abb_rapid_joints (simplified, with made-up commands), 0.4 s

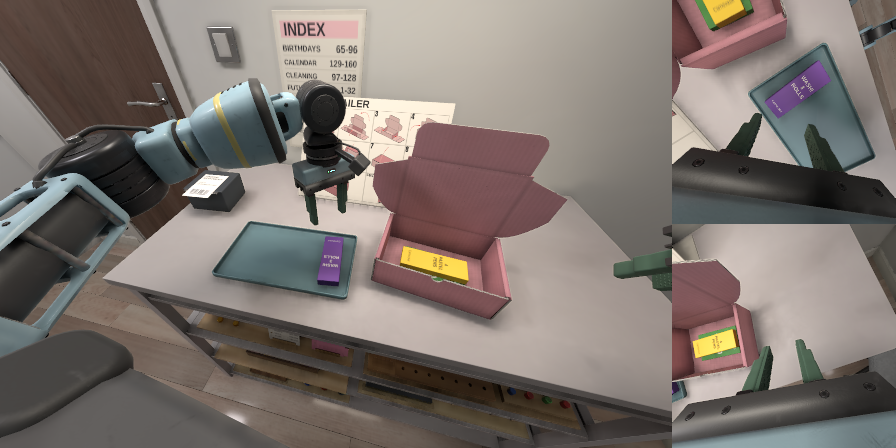R joints 147 67 -98 121 -94 80 -120, 512 -303 179, 45 5 -89, -6 -100 -8, 33. L joints 124 32 -81 85 96 -99 -73, 566 167 119, -5 -7 -100, -80 60 0, 61. Torso joints 341. Base. Camera 214 28 428, 70 24 -67, 33 -95 0
T_ROB_R: MoveAbsJ [146.8,66.6,-98.4,121.2,-94.0,79.8,-120.2], v10, fine, tool0;
T_ROB_R: g_MoveTo 32.8;
T_ROB_L: MoveAbsJ [124.1,32.2,-81.0,85.3,95.8,-99.1,-72.8], v10, fine, tool0;
T_ROB_L: g_MoveTo 60.6;
Set_torso [341.0];
Set_base [0.0,0.0,0.0];

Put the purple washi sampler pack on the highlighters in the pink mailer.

T_ROB_R: MoveAbsJ [146.8,66.7,-98.4,121.2,-94.0,79.8,-120.3], v10, fine, tool0;
T_ROB_L: MoveAbsJ [121.2,30.9,-83.8,90.5,94.0,-98.3,-104.9], v150, fine, tool0;
Set_base [0.0,-0.1,0.0];
